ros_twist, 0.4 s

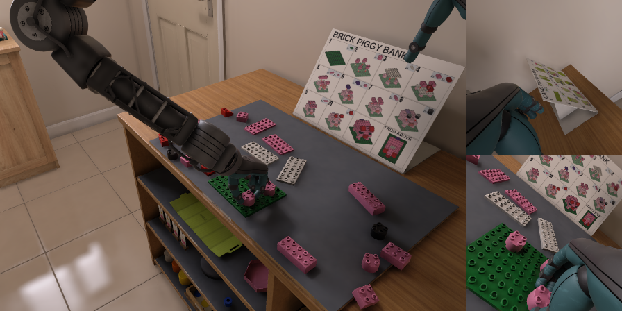R 177 -174 39, 5 3 -100, -1 100 3, 24, tips 15 25 124, 23 64 125, 6 65 125, -10 43 56. L 459 -29 406, 0 0 -100, -100 0 0, 96, tips 15 12 123, 21 -106 124, 4 -106 125, -13 -107 122. Base. Camera 680 -590 614, -66 49 -58, 60 80 -1

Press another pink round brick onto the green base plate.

right_twist: {linear: {x: 0.001, y: 0.000, z: -0.024}, angular: {x: 0.00, y: 0.00, z: 0.00}}
right_gripper: {position: 0.009}
right_thumb: {thumb_x: 0.000, thumb_y: 0.000, thumb_z: 0.000}
right_index: {index_x: 0.000, index_y: 0.000, index_z: 0.000}
right_middle: {middle_x: 0.000, middle_y: 0.000, middle_z: 0.000}
right_ring: {ring_x: 0.000, ring_y: 0.000, ring_z: 0.000}
left_twist: {linear: {x: 0.000, y: 0.000, z: 0.000}, angular: {x: 0.00, y: 0.00, z: 0.00}}
left_gripper: {position: 0.096}
left_thumb: {thumb_x: 0.000, thumb_y: 0.000, thumb_z: 0.000}
left_index: {index_x: 0.000, index_y: 0.000, index_z: 0.000}
left_middle: {middle_x: 0.000, middle_y: 0.000, middle_z: 0.000}
left_ring: {ring_x: 0.000, ring_y: 0.000, ring_z: 0.000}
cmd_vel: {linear: {x: 0.000, y: 0.000}, angular: {z: 0.000}}
